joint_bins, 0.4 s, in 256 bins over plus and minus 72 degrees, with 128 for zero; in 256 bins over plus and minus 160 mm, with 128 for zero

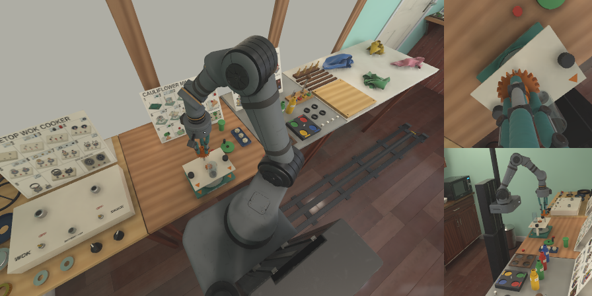R joints 66 -88 23 116 -13 48 9, 421 -19 195, -1 0 -100, 1 -100 0, 26. Torso joints 875. Base. Head -31 55. Camera 2 131 838, 49 -29 -82, -52 -86 0

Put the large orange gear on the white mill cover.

129 127 130 129 128 124 132 28 128 128 128 128 128 128
